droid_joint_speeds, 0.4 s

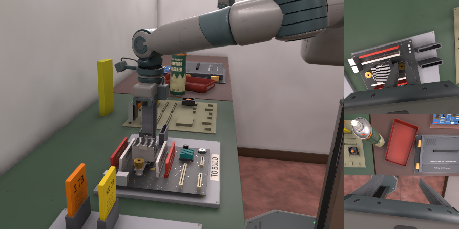R joints 103 59 -86 125 -76 98 -113, 475 -296 270, 0 0 -100, 0 -100 0, 128. L joints 85 75 -100 93 -92 75 -161, 533 576 53, -1 0 -100, 2 -100 0, 21. Torso joints 790. Base. Camera 265 1342 411, 25 -91 -33, -96 -27 3

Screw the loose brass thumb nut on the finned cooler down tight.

[0.00, 0.00, 0.00, 0.00, 0.00, 0.00, 0.00, 0.00, 0.00, 0.00, 0.01, 0.00, 0.00, 0.01, -0.06, 1.00, 0.000, 0.000, 0.000, 0.000]
